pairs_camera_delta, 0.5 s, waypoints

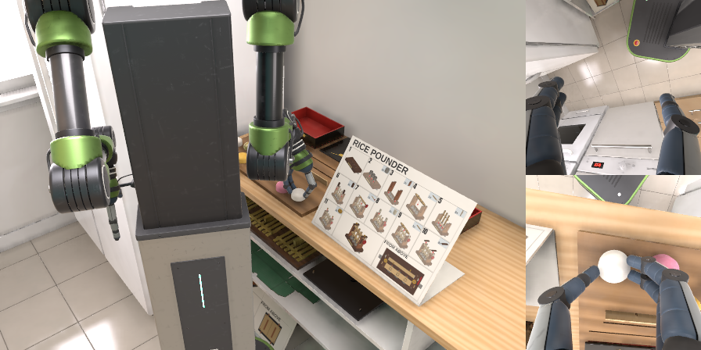R 117 51 1593, 2 83 55, -78 -33 53, 36, tips 0 -27 145, 12 26 147, -12 26 147. L -419 111 1399, -3 67 74, 21 73 -65, 126, tips 0 75 145, 12 -74 147, -12 -74 147. Base. Camera 987, -2 -83 -56

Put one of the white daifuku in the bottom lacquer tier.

R: position x=+108 y=-131 z=-10 rotation rx=-3.2 ry=-7.9 rz=-5.1 grip=-14 thumb thumb_x=+0 thumb_y=+6 thumb_z=-1 index index_x=+0 index_y=-5 index_z=-1 middle middle_x=+0 middle_y=-5 middle_z=-1 | L: position x=+0 y=+0 z=+0 rotation rx=-0.1 ry=+0.0 rz=+0.0 | base forward=+0 left=+0 turn_left=+0.0
